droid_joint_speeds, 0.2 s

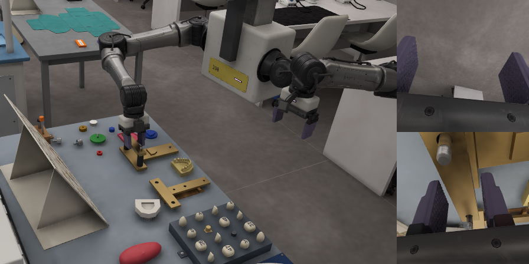R joints 82 21 -94 95 -97 74 -6, 518 -2 80, 3 18 -98, -99 16 0, 40. L joints 19 108 -1 118 114 -97 26, 333 474 346, 0 0 -100, 0 -100 0, 94. Torso joints 344. Base. Camera 1318 1039 948, -63 -58 -52, -73 67 13

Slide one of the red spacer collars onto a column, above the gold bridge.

[0.09, 0.02, 0.05, 0.03, 0.07, 0.08, 0.02, 0.56, -0.01, 0.00, 0.01, 0.00, 0.00, 0.00, 0.00, 0.00, 0.000, 0.000, 0.000, 0.00]
